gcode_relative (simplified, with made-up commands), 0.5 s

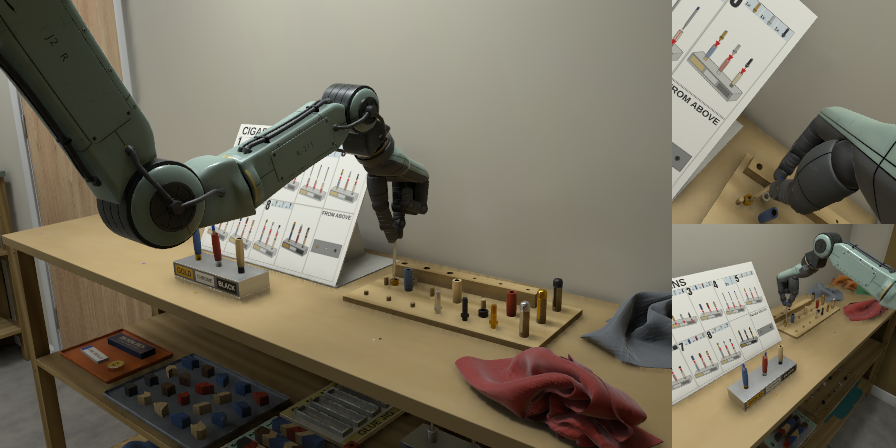R 686 234 111, 5 2 -100, 91 40 6, 0, tips 20 46 149, 22 65 151, 8 53 77, -13 51 68. Camera 134 -702 414, 41 88 -26, 90 -43 -4

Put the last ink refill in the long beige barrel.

G91 G1 X-30.0 Y-16.0 Z-0.2
